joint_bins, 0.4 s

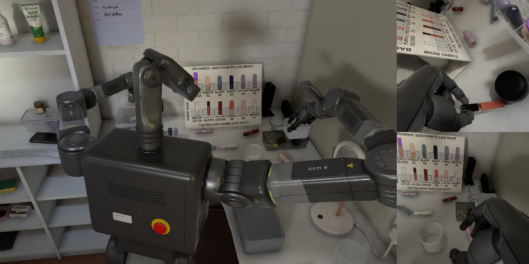R joints 32 116 -18 116 134 -43 17, 418 -348 283, 0 50 -87, 100 0 0, 20, tips 15 22 124, 15 71 125, 6 44 74, -10 40 66, -21 39 60. L joints 94 41 -89 60 115 -58 -63, 655 254 81, 15 6 -99, -34 94 1, 4, tips 15 -32 125, 16 -57 125, 6 -43 73, -10 -40 65, -21 -39 58. Torso joints 190. Base. Camera -492 -270 862, 79 21 -58, 26 -97 -1

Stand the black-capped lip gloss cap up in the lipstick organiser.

128 128 128 128 128 128 128 54 128 128 128 128 128 128 128 128 128 128 128 128 128 128 128 128 130 128 133 127 128 132 2 128 128 128 128 128 128 128 128 128 128 128 128 128 128 128 128 128 128 128
